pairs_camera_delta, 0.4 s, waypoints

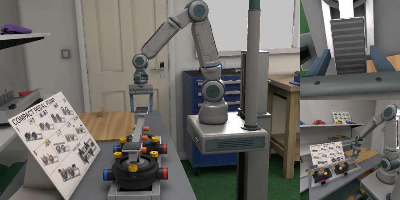R -38 46 1454, 3 100 -4, -100 3 5, 75. Base. Camera 1399, -4 -97 -22

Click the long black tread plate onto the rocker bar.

position x=+0 y=-5 z=+0 rotation rx=+0.0 ry=+0.1 rz=+0.0 | base forward=+0 left=+0 turn_left=+0.0
